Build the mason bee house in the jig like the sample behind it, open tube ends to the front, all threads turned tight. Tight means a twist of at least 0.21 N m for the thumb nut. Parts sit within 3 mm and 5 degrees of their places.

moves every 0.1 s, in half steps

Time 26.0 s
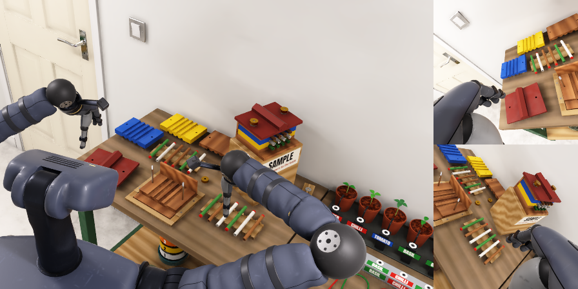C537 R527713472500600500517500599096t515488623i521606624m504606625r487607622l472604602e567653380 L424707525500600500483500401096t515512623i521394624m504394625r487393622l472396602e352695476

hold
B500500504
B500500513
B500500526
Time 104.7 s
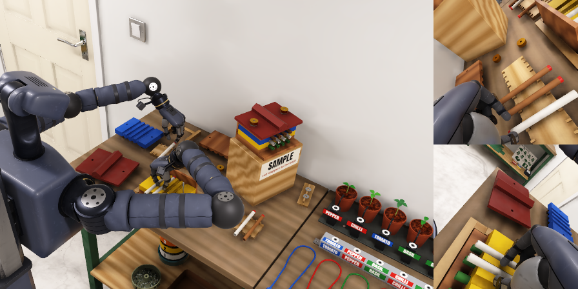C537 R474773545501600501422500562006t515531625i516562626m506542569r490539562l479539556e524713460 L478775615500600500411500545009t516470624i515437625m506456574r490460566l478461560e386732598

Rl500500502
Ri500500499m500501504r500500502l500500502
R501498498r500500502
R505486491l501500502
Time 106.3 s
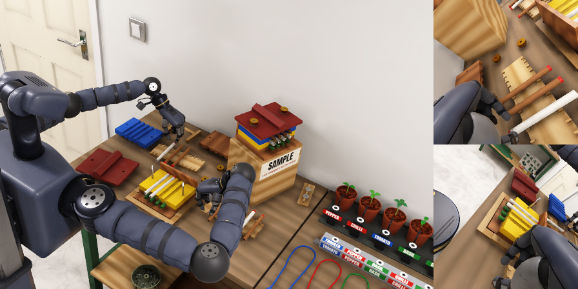C537 R516764510500600501418499557008t515530625i515564625m506543574r490540566l479539559e515720424 L478775615500600500411500545009t516470624i515437625m506456574r490460566l478461560e386732598

R602504495498496499500
R604512508498496499500e520482550
R599518515498496499500
R586528521499496497500
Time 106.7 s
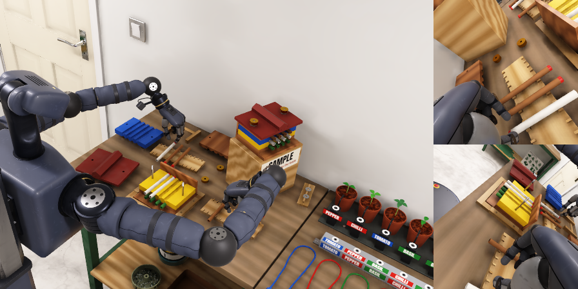C537 R538767511499600500416499554008t515530625i515564625m506543574r490540566l479539559e519717433 L478775615500600500411500545009t516470624i515437625m506456574r490460566l478461560e386731598

R565542520
R539542515
R519534507
R503518503500498500500
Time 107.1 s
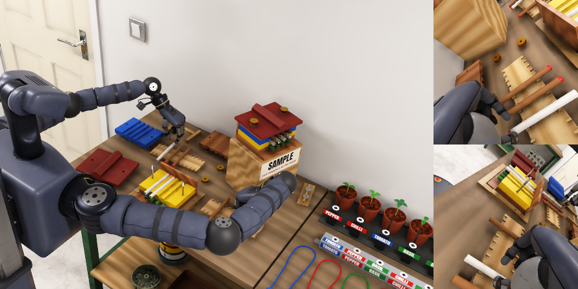C537 R545775514500600500416500554008t515530625i515564625m506543574r490540566l479539559e522717442 L478775615500600500411500545009t516470624i515437625m506456574r490460566l478461560e386732598

R499506502
hold
hold
R498506499
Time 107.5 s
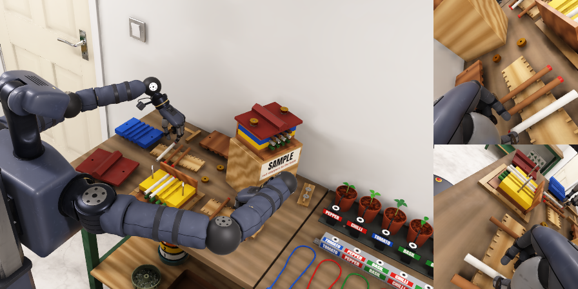C537 R545775514500600500415500553008t515530625i515564625m506543574r490540566l479539559e522718443 L478775615500600500411500545009t516470624i515437625m506456574r490460566l478461560e386732598

R496514499501502498500
R498520499
R499522502
R499520502
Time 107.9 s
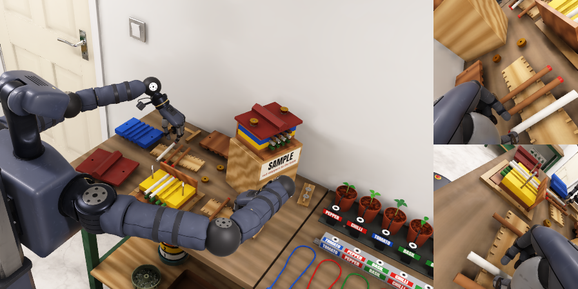C537 R545780514500600500416500554008t515530625i515564625m506543574r490540566l479539559e522719442 L478775615500600500411500545009t516470624i515437625m506456574r490460566l478461560e386732598

R498514499
R500506500
R500502500
hold
Rt500506499i500497500
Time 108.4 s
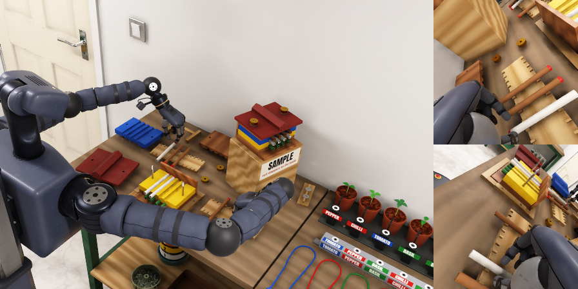C537 R545781514500600500416500554008t515530625i515564625m506543574r490540566l479539559e522719443 L478775615500600500411500545009t516470624i515437625m506456574r490460566l478461560e386732598

Ri500496500
Rt500506500i500496500
Rt500502500i500496500
Rt500498500i500496500
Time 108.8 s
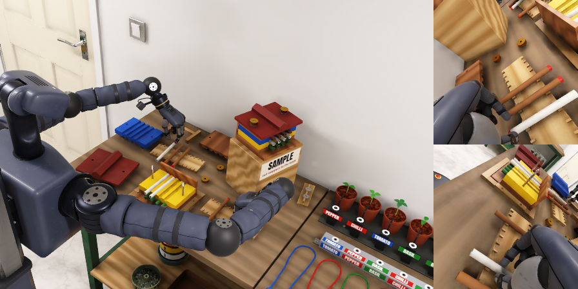C537 R545781514501600500416500554001t515535625i516560625m506543574r490540566l479539559e522719443 L478775615500600500411500545009t516470624i515437625m506456574r490460566l478461560e386732598

Ri500497500
Rt501506499i501497499m500500499
Rt501510498i501494498m500500497r500500497l500501498
R496498499l501500497
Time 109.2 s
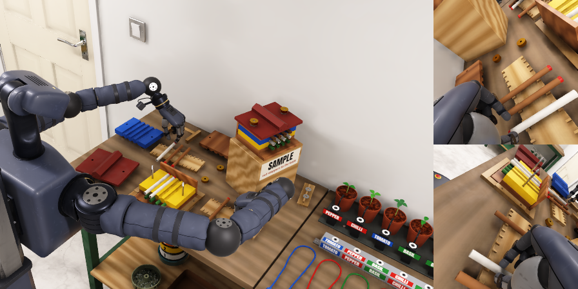C537 R545781514500600500416500554000t515536624i516558625m506543573r490540565l479539559e522719443 L478775615500600500411500545009t516470624i515437625m506456574r490460566l478461560e386732598

R484486503i501493498m500500497r500500497l501500497
R468472507m500500497r500500497l501500497
R445456512m500500497r500500497
R425446513m500500497r500500497l500500498e490488471
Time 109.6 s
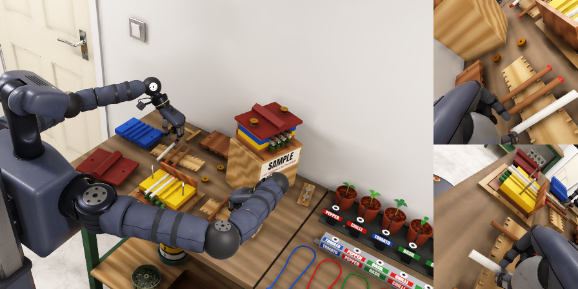C537 R538776516501600500416500554000t515536624i516557625m506544569r490540561l479539555e521718439 L478775615500600500411500545009t516470624i515437625m506456574r490460566l478461560e386732598

R413440517e490484475
R408440519499502502500m500500497r500501498l500501498
R404442522
R406444525
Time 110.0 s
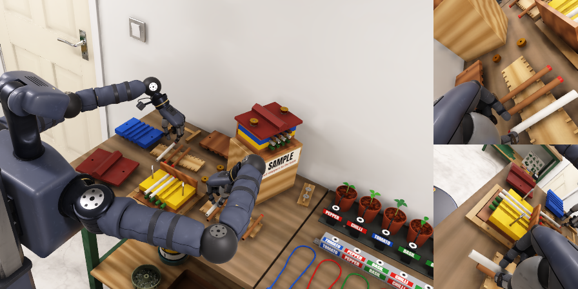C537 R519763520501600500416501554000t515536624i516557625m507544566r490541559l479540553e520716435 L478775615500600500411500545009t516470624i515437625m506456574r490460566l478461560e386732598

R404448529502502501500m500501498r500501499l500501499
R401454532
R399466537499502502500
R401480544499502502500e511474540
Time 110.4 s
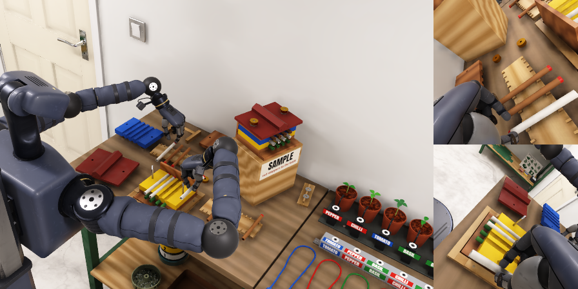C537 R498753526501600500417501555000t515536624i516557625m507545564r490542558l479541552e521713438 L478775615500600500411500545009t516470624i515437625m506456574r490460566l478461560e386732598

R408506553
R419532558502502501500
R441558551
R463574537502502501500
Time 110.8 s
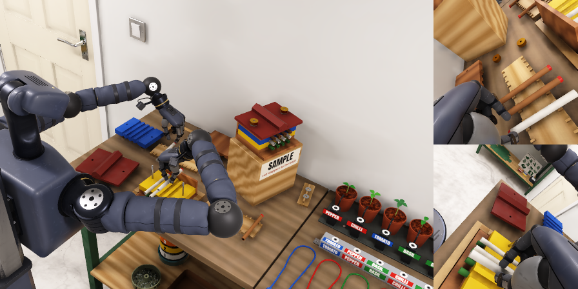C537 R480759537501600500417501556000t515536624i516557625m507545564r490542558l479541552e523710451 L478775615500600500411500545009t516470624i515437625m506456574r490460566l478461560e386732598

R482568521
R495548507e502508511
R500524500
R500508500
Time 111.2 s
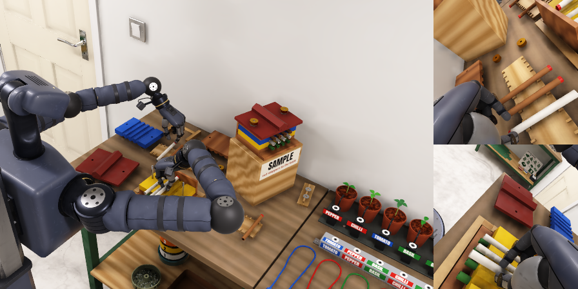C537 R478769540500600500418500557000t515536624i516557625m507545564r490542558l479541552e524712454 L478775615500600500411500545009t516470624i515437625m506456574r490460566l478461560e386731598

hold
hold
R504504501500504500500
R505506504
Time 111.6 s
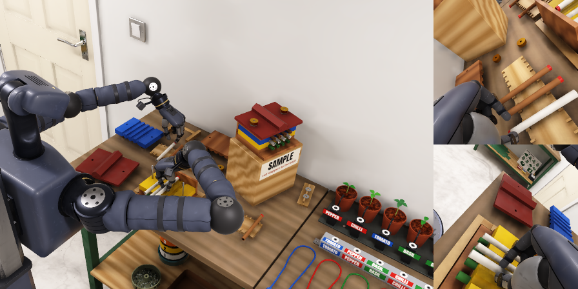C537 R478770540500600500419500558000t515536624i516557625m507545564r490542558l479541552e524712454 L478775615500600500411500545009t516470624i515437625m506456574r490460566l478461560e386732598

R504508506498504499500
R504510506
R503512503
R502510501t501506498i501495498
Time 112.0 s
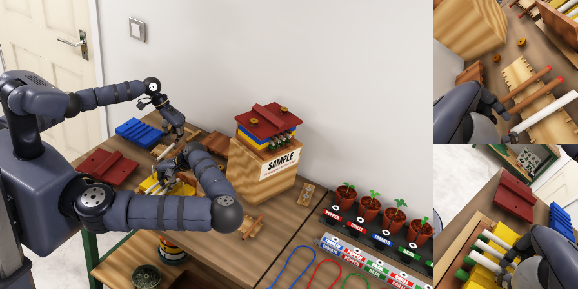C537 R479772541501600499419501559000t515536624i516557625m507545564r490542558l479541552e524712455 L478775615500600500411500545009t516470624i515437625m506456574r490460566l478461560e386732598

Rt500502499i500498499
Rt500499500i500501500
Rt500498500i500502500
Rt500497500i500503500
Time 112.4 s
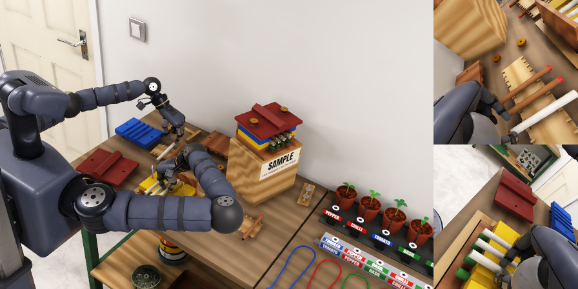C537 R479773541501600500419501559002t515534624i516559625m507545564r490542558l479541552e524713455 L478775615500600500411500545009t516470624i515437625m506456574r490460566l478461560e386732598

Rt500497500i499503500
Rm500500502r500500502l500499502
Rl500499504
Rm500498505r500497504l500499503
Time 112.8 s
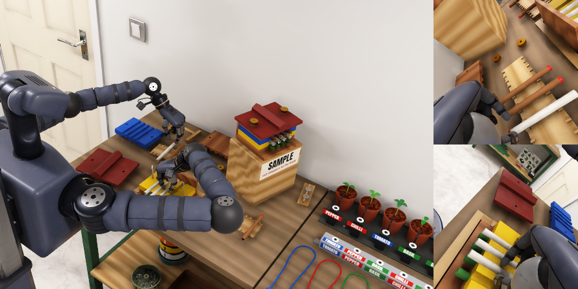C537 R479773541501600500419501559006t515532624i515562625m507545566r490541560l478540555e524713455 L478775615500600500411500545009t516470624i515437625m506456574r490460566l478461560e386732598

Rm500499504r500497504
R499498497500502500500m500500502l500500502
R499492487500506500500m500500502r500500502
R502482471500512500500m500500502
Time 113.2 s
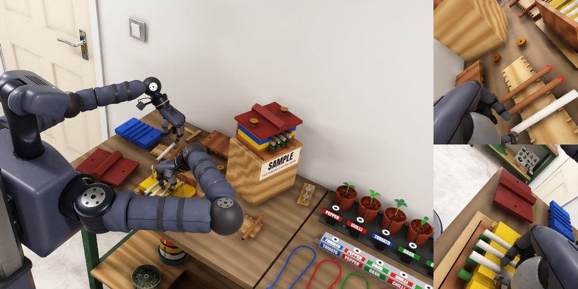C537 R479772540501600500421501561006t515532624i515562625m507543570r490539564l478540557e524713454 L478775615500600500411500545009t516470624i515437625m506456574r490460566l478461560e386732598

R516468451500516500500r500501501l500500502
R534458436500518500500t501496500i500504500m499500502r500501501
R550450429500518500500t501488500i500512500m499500502r500501502l501499502
R559444432499514502500t500480500i500520500m500500502
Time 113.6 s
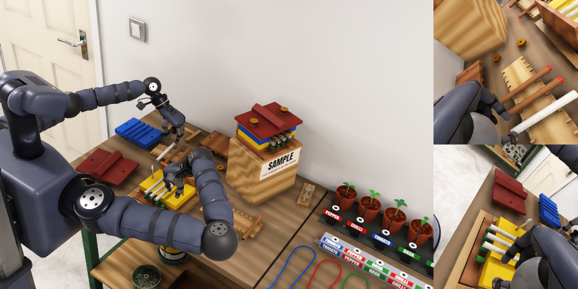C537 R487762526500600500430500571016t515525625i515569626m506543572r491540565l479539559e520715436 L478775615500600500411500545009t516470624i515437625m506456574r490460566l478461560e386732598

R561448439499510502500t500476500i500523500m500500502
R556458446498510499500
R542474460
R529492474498504499500
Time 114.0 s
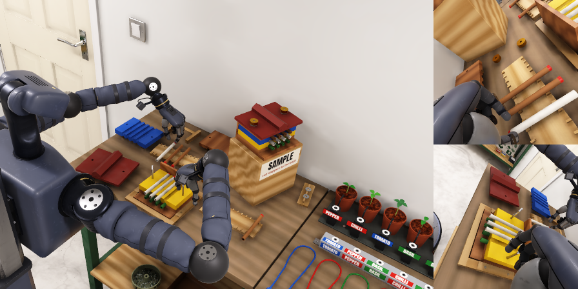C537 R498755516500600500434500575046t515505625i515588626m506543574r491540566l479539559e515719423 L478775615500600500411500545009t516470624i515437625m506456574r490460566l478461560e386732598

R515500488
hold
hold
hold
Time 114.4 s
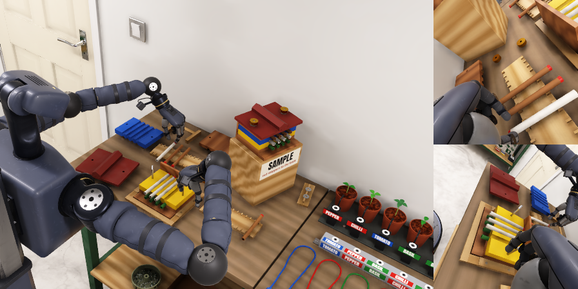C537 R499755515500600500435501576047t515504624i515589625m506543574r491540566l479539559e514719422 L478775615500600500411500545009t516470624i515437625m506456574r490460566l478461560e386732598

L500506500
R500500500 L498514499
L498522499
L497524501
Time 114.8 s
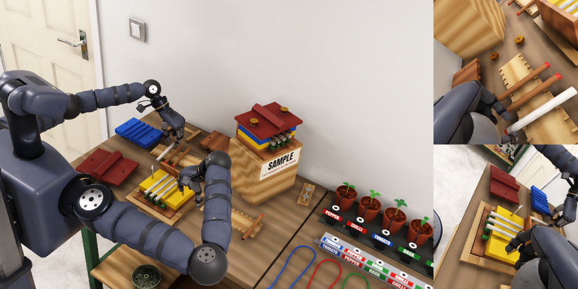C537 R499755515500600499435501576047t515504624i515589625m506543574r491540566l479539559e514719422 L478779615500600500411500545009t516470624i515437625m506456574r490460566l478461560e386733598

L499520502
L500514500
hold
hold
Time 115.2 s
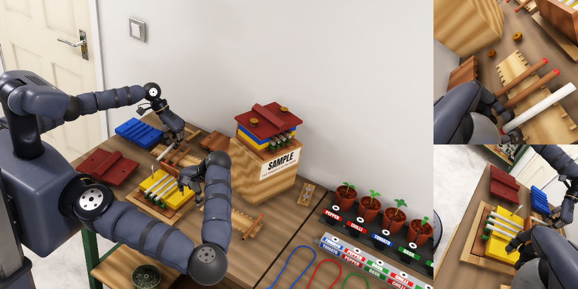C537 R499755515500600499435501576047t515504624i515589625m506543574r491540566l479539559e514719422 L478781615500600500411500545009t516470624i515437625m506456574r490460566l478461560e386735597

Lt499497500i500503500
Lt499496500i500504500
L500500500i500504500
Lt500497500i500505500
Lt500497500i500505500
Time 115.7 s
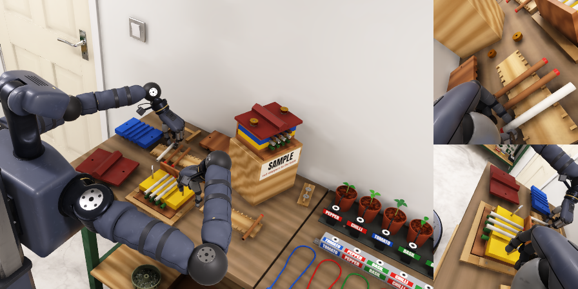C537 R499755515500600499435501576047t515504624i515589625m506543574r491540566l479539559e514719422 L478781615500600500411500545003t515466624i516441625m506456574r490460566l478461560e386735597

Lt500497500i500505500
Lt500499501i500500499
Lt501497499i501505498m500500499r500500499l500500499
L498498499t501494498i501508497m500500497r500500497l501500497
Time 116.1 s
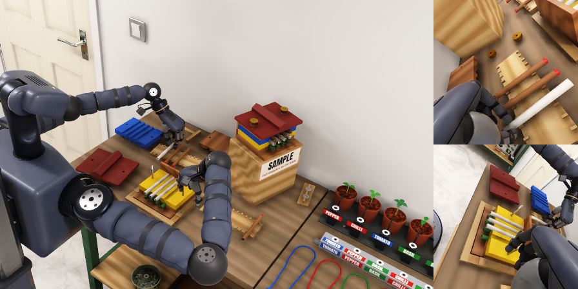C537 R499755515500600499435501576047t515504624i515589625m506543574r491540566l479539559e514719422 L478781615500600500411500545001t515465625i516443625m506456574r490460566l478461560e386735597

L500482494500502500500
L502462484t500493498m500500497r500500497e495478507
L505442463500502500500m500500497r500500497l500500498e492470510
L508432443500502500500m500500497r500500497l500500498e492468510
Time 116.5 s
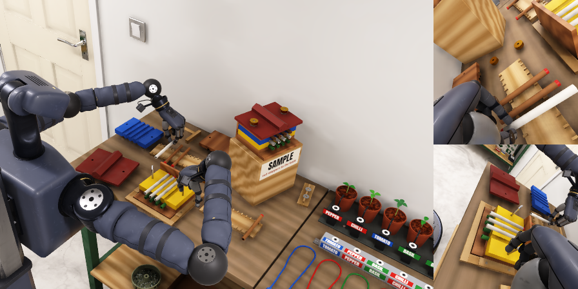C537 R499755515500600499435501576047t515504624i515589625m506543574r491540566l479539559e514720422 L479774611500600500411500546000t515465624i516444625m506456570r490460562l479461557e385731598

L512430426500504500500t501493498m500500497r500500497l500500498e498468506
L514432416500504500500m500500497r500499497l500499498e501466503
L516438410498506499500
L516446406498506499500m500500497l500499498
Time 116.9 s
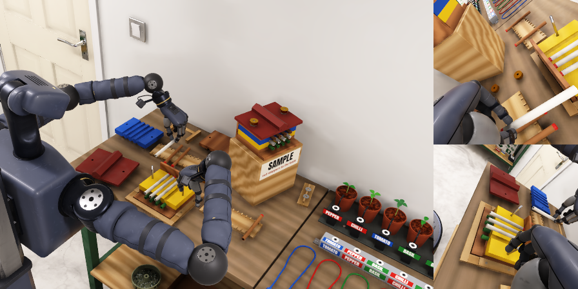C537 R499755515500600500435501576047t515504624i515589625m506543574r491540566l479539559e514719422 L482760594500600500413500549000t515465624i516444625m506456567r490459559l479460554e385724599

L518456400500506500500
L518466398500506500500r499499499
L520480394497506501500
L520496394497506501500e533490480
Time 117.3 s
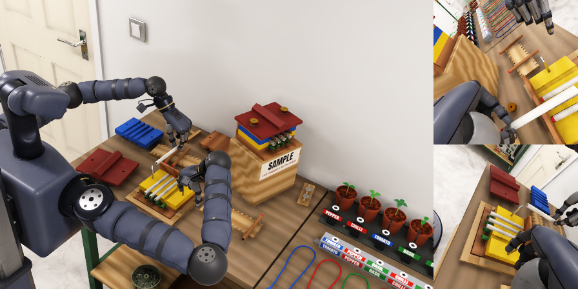C537 R499755515500600499435501576047t515504624i515589625m506543574r491540566l479539559e514719422 L486752572500600500415500553000t515465624i516444625m506456565r490459558l478459553e390721596

L521518397500506500500e531498479
L521538403501506498500e531508479
Re501502498 L516558423e527526480
L511568447500502500500e518534485
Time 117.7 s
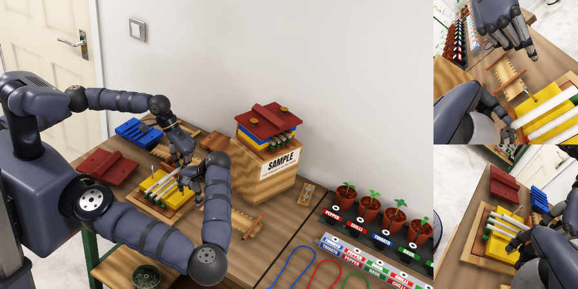C537 R499755515500600500435501576047t515504624i515589625m506543574r491540566l479539559e514720422 L490760552500600500417500556000t515465624i516444625m506456565r490459558l478459553e397722592

L504562472
L502544490
L501522498
hold
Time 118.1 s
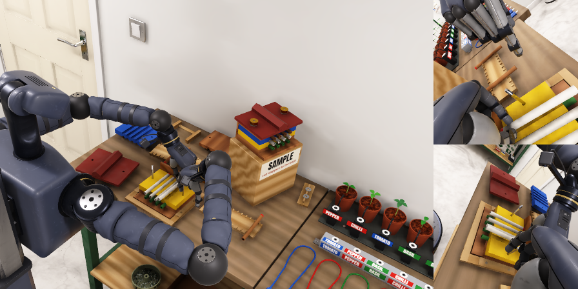C537 R499755515500600499435501576047t515504624i515589625m506543574r491540566l479539559e514720422 L491769548500600500417500556000t515465624i516444625m506456565r490459558l478459553e398727591

hold
hold
L501502503500498500500
L503506503500496500500
L506510502501496498500
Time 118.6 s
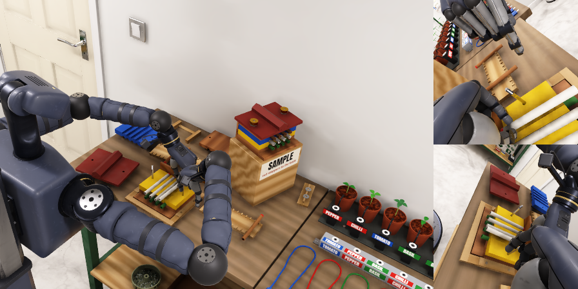C537 R499755515500600499435501576047t515504624i515589625m506543574r491540566l479539559e514720422 L491770548500600500417500555000t515465624i516444625m506456565r490459558l478459553e398728591

L505512504
L501512503500498500500t502493498i501505499r500499499
L501508503t502495498i501504499
L500504500t500498500i500502500r500499500
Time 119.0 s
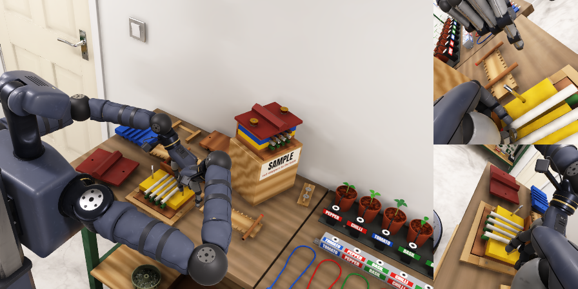C537 R499755515500600499435501576047t515504624i515589625m506543574r491540566l479539559e514720422 L492772549500600500416500554000t515464624i516444626m506456565r490458557l478459553e398729590

L500502500t499501500i500500499r500501500
Lt499503500i499498499
Lt500503500i500497500
Li500497500
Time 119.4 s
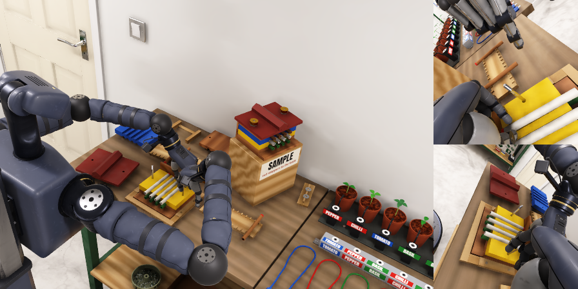C537 R499755515500600500435501576047t515504624i515589625m506543574r491540566l479539559e514720422 L492773549500600500416500554003t514467624i516442625m506456565r490459558l478459553e398729590

Lt500501500i499497500m500500502r500500502l500500502
Lr500500504l500501504
L500496500i499498500m500501507r500501503
L499480502r500500502l500500503
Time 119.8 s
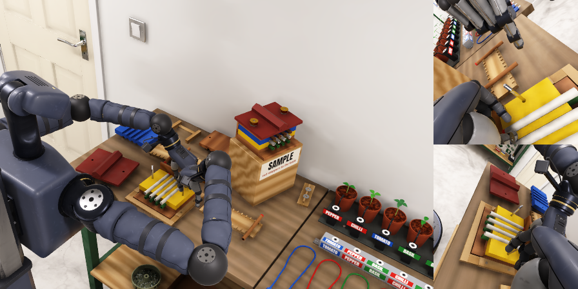C537 R499755515500600500435501576047t515504624i515589625m506543574r491540566l479539559e514720422 L492773549500600500416500554005t515468624i515439625m506456568r490459561l478460556e398729590

R499498502 L499460504m500500505r500500502l500500502
R495490513499504502500 L500434511500498500500m500500502r500500502
R489484530499512502500 L503414520500494500500t501505500i500495500m500500502r500500502l501500501e501450503
R482486555499522504500 L505400538497490501500t501513500i500487500m500500502r500500502l501500501e502440501
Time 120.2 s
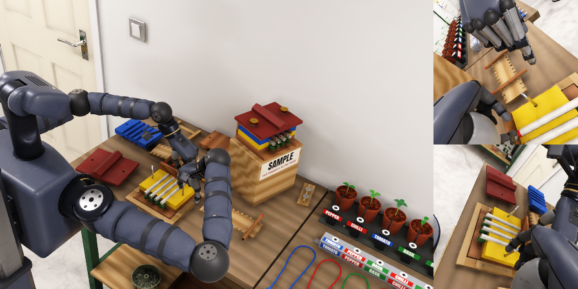C537 R498753518499600499438500578047t515504624i515589625m506543574r491540566l479539559e515718424 L493760551501600500415500552007t515469624i515438625m507457573r490459563l478460558e398722591

R475492574496528505500 L505396555497486501500t500521500i499479500r500500502
R472498588496534505500 L505404574497480501500t500523500i500477500r500500502
R470502593498536506500e524466575 L504418589495474502500l500501501
R469504595500538506500e519464582 L501432601495470502500
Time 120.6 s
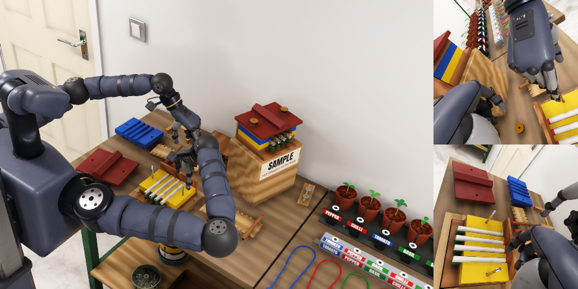C537 R492752536495600497458501591047t515504624i515589625m506543574r491540566l479539559e521711439 L493739566499600498408500540043t515493624i515413625m507457574r490459565l479460559e397712591

R470506593500538506500e514460584 L498444608495466502500i500498500
R468508593499538508500e510464589 L493458617493464502500
R470508593499538508500e505466591 L485472620493462502500
R470510593500538506500 L477486621493460502500
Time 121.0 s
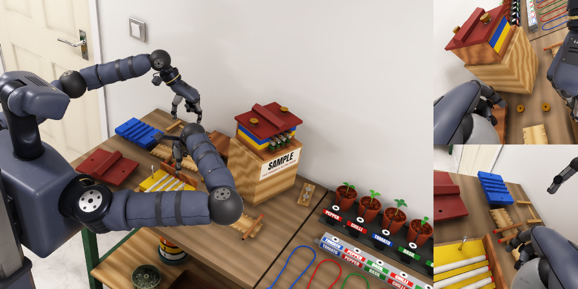C537 R485754555488599498484501599047t515504625i515589625m506543574r491540566l479539559e523704458 L492730590499600492401500514047t515496624i515411625m507457574r490459566l478461560e394706592

R470510593500538506500 L468498620494456500500e466492522
R470510593502538507500 L456510614494454500500e451500529
R470508593502536507500 L445518610494454500500e443506532
R470510593502536507500 L432530598492456499500e429516538
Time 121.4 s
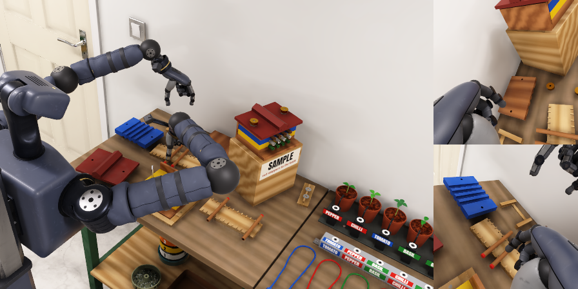C537 R478756575483599501511501599047t515504625i515589625m506543574r491540566l479539559e520698479 L483731615502599487402500481047t515496624i515411625m507457574r490459566l478461560e384706598

R470512593504538506500 L423538589492456497500e417522540
R468516593504538506500 L412544576492456497500e405524538
R469516591504538506500 L406548563494458498500e397526530
R469522591504538506500 L403554554495462496500e397524524
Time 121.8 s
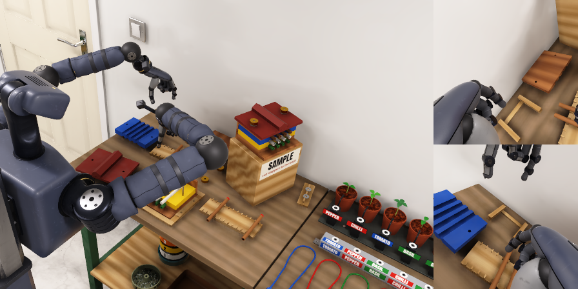C537 R471759596479598508537500593047t515504625i515589625m506543574r491540566l479539559e512696500 L465741631509598483413500451047t515496624i515411625m507457574r490459566l478461560e364711606

R467528590504536506500 L402556547495462496500
R470538581504532506500 L399560542495464496500
R476544566503526503500 L398562535495466496500
R485544541504518501500 L400566527495468496500
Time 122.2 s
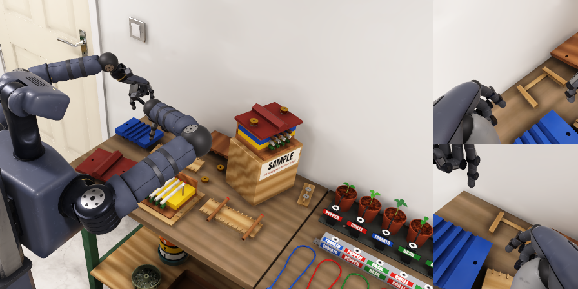C537 R465767613478596515558501582047t515504625i515589625m506543574r491540566l479539559e501702517 L444753641517597483429501429047t515496624i515411625m507457574r490459566l478461560e341718607

R491534518502508501500e481516527 L405568520495470496500
R499520504 L418566514496474499500
L433558509498480499500
L458548504498486499500
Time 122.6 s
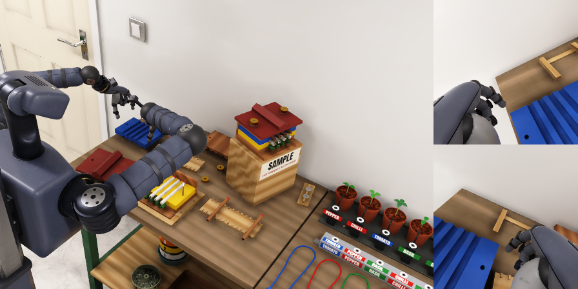C537 R463772616478596516561500580047t515504625i515589625m506543574r491540566l479539559e499704520 L426767644523596485445500417047t515496624i515411625m507457574r490459566l478461560e325723604

L478536502498492499500
L492520499
hold
hold
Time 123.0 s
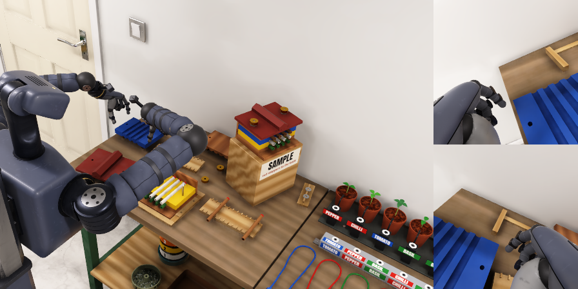C537 R464772616478596516560500580047t515504625i515589625m506543574r491540566l479539559e499704520 L423772644524596485448500415047t515496624i515411625m507457574r490459566l478461560e322725603

hold
hold
R500510500500502500500 L500508500
R500520500 L500520500
R499530502 L501530498
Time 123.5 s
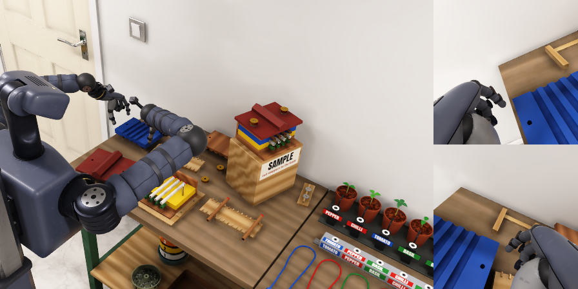C537 R464774616478596517561500579047t515504625i515589625m506543574r491540566l479539559e499705521 L423774644523596485447499415047t515496624i515411625m507457574r490459566l478461560e322726603

R499532504 L503530499
R492526505 L508526495
R486518508 L514516490
R483508511 L515506488
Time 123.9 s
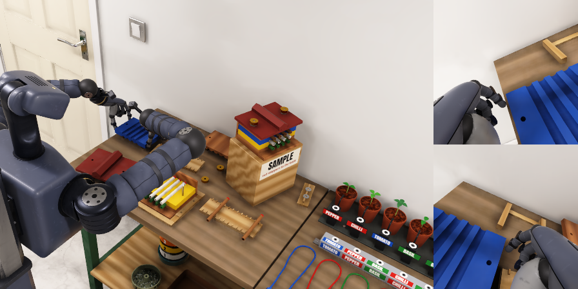C537 R462779617478596516561500579047t515504624i515589625m506543574r491540566l479539559e498709523 L424779643523596485448499415047t515496624i515411625m507457574r490459566l478461560e323728603

R484502509 L515502488e509492503
R489500507 Le508494503
R492498504t506500500 L509498493t505500501
R494488498t508501500 L508488490t508500501
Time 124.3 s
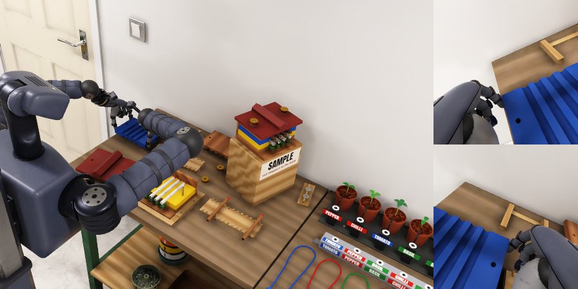C537 R461779618479596516561500579047t509504624i515589625m506543574r491540566l479539559e496710524 L426779642523596485448499415047t509496624i514411625m507457574r490459566l478461560e324727604

R497472490502500501500t509501500i501501500e506476489 L511474483501500498500
R505458474t510500501e517468476 L519458466t510500501
R514452456t511500501e529464462 L528450448t511500501
R520452439t512500501e539464446 L536450430t512500500i502500500
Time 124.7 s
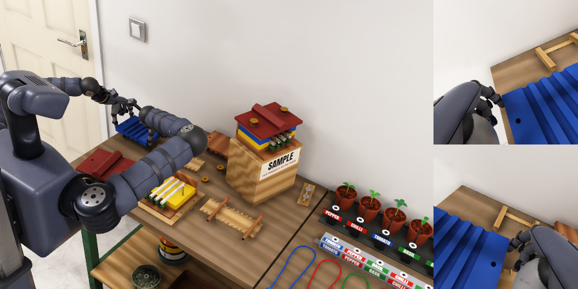C537 R463773613479596517561499579047t510505624i515589625m506543574r491540566l479539559e500704519 L428773637523596486448500415047t510495624i514411625m507457574r490459566l478461560e325725604

R526452429t513500501e543464435 L541452419t513500500
R528456423t514500501e544468427 L543456413t514500500
R528458419t515500500e541472423 L544458410t514501501
R528462419t516500500e538476420 L544460410t515501501i501501501
